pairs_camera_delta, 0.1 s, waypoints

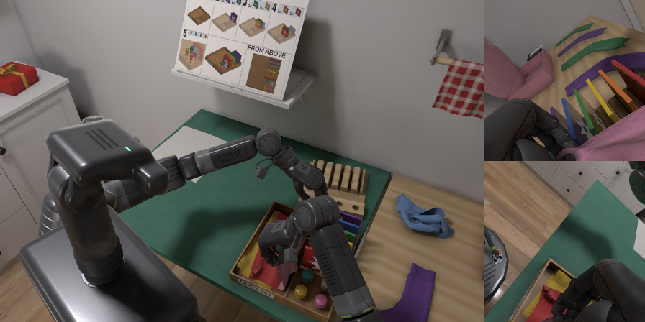R 88 251 945, 15 78 61, -87 -19 45, 0, tips 15 45 122, 22 56 125, 4 54 125, -12 49 122, -28 52 109. L 198 122 1082, 22 79 58, -86 -12 50, 0, tips 16 -45 122, 22 -58 125, 4 -57 125, -12 -53 121, -28 -56 110. Base. Camera 956, -3 -74 -67

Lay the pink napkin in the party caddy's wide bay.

R: position x=-12 y=+8 z=+15 rotation rx=-0.3 ry=+0.4 rz=-0.5 thumb thumb_x=+2 thumb_y=+16 thumb_z=-7 index index_x=-1 index_y=-11 index_z=-4 middle middle_x=+1 middle_y=-4 middle_z=-2 ring ring_x=+0 ring_y=+0 ring_z=+0 little little_x=+0 little_y=+1 little_z=+0 | L: position x=-11 y=+7 z=+15 rotation rx=+0.4 ry=-0.6 rz=+0.6 thumb thumb_x=+2 thumb_y=-13 thumb_z=-6 index index_x=-1 index_y=+11 index_z=-4 middle middle_x=+0 middle_y=+2 middle_z=-1 ring ring_x=+0 ring_y=-1 ring_z=+0 little little_x=+0 little_y=+0 little_z=+0 | base forward=+0 left=+0 turn_left=+0.0
